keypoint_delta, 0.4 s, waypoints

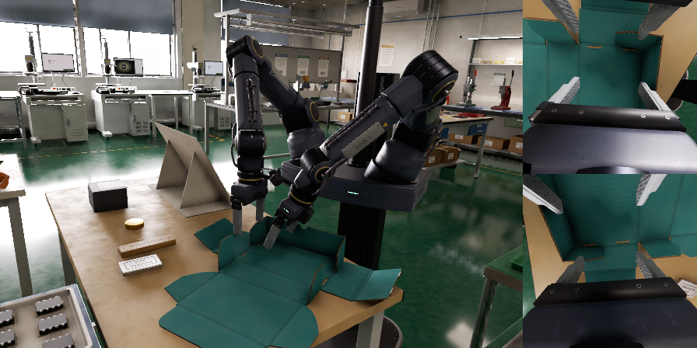R -18 410 935, 1 100 1, -53 1 -85, 96. L 66 423 893, -34 92 21, 53 0 85, 110. Base. Camera 1290, 1 28 96, 100 -4 0

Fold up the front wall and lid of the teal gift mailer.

R501502501496501494500499502 L531481533498497504498499504 B500500501
